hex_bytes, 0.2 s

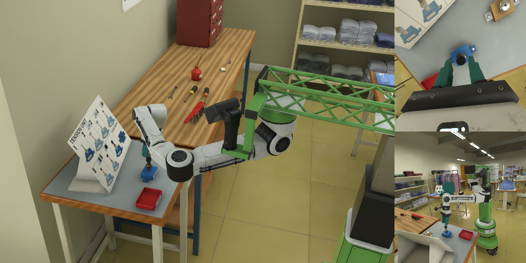R -193 1037 1428, -21 97 11, 54 2 84, 37. Base. Camera 1171, 1 54 84, 100 -3 0

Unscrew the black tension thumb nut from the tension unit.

7E88058847CB5FE87EA22800800800
